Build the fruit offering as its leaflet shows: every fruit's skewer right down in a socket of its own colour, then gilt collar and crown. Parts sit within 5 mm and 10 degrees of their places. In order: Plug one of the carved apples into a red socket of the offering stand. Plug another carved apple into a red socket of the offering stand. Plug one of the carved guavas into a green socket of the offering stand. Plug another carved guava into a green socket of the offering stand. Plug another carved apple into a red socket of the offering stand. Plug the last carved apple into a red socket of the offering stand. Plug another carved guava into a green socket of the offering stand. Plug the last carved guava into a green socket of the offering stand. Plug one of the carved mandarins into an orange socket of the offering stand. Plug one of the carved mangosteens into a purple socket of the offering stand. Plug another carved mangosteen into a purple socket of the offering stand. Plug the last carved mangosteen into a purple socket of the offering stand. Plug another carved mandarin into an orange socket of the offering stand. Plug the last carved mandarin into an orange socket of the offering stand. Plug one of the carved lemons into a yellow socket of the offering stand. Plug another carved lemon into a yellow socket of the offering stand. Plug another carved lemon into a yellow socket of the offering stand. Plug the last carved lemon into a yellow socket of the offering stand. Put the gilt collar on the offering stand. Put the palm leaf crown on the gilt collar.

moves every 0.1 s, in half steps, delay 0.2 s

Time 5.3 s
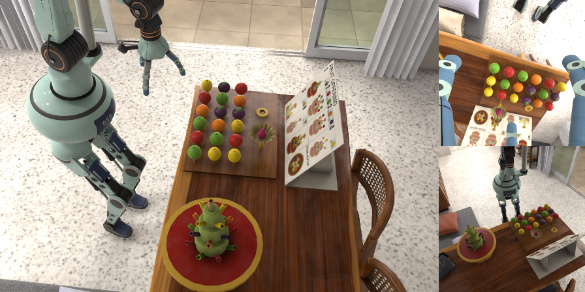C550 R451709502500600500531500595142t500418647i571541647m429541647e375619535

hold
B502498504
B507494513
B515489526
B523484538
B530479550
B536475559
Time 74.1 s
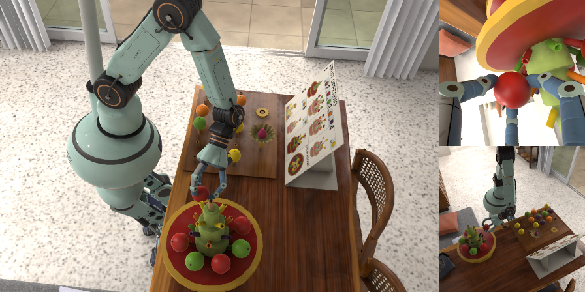C550 R487754420468561428543441431043t500470646i526515645m475515646e474637482

R501514486504498501500
R504518483i481488491m519488491
R505518481
R505520481
R507518482
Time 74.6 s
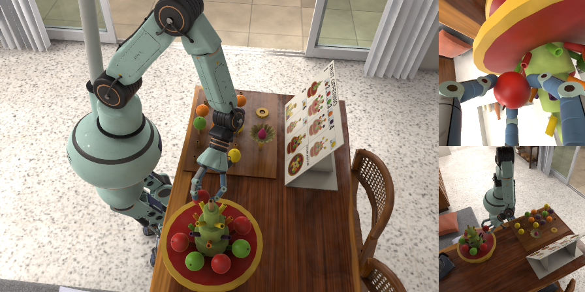C550 R488757417468562428544443431043t500470646i526515645m475515646e476639479

R504514485
R502510491
R502508494
R501506496
hold
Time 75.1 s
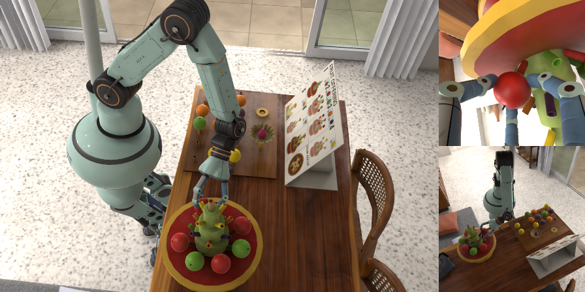C550 R489761413468562429543443431043t500470646i526515645m475514646e479642476

hold
Rt500508498i490494497m510494497
R501502498t500499500i500499500m501500500
Rt500498500i502501500m498501500
Rt500496500i504502500m497502500
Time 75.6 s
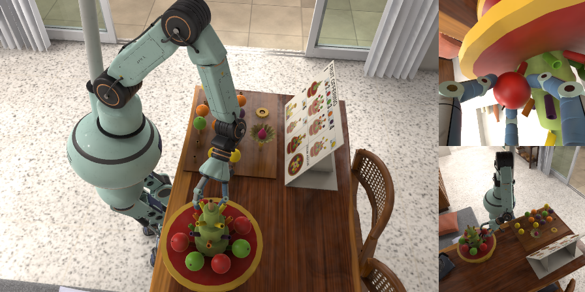C550 R489761413469562428543442431045t500469646i526515645m473514646e479642476

Rt500493500i507504500m493504500
Rt500492500i507504501m493505500
Rt500495500
Ri502501501m498502500
R503494505
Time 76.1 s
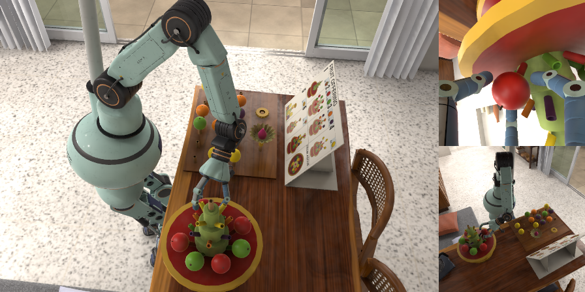C550 R489762413469562428543443431063t500460646i534520646m466519646e480642476

R507484516
R511478527
R512478536503502500500
R515484551504504498500
R516494572505508494500
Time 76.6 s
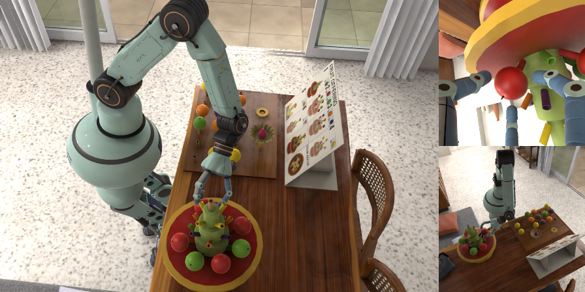C550 R492757418469563429543443430063t500460646i534520647m466520646e477640480

R518502595509512489500
R520508612513516487500
R520512619514520486500
R517512622514524486500
R514514622516526487500
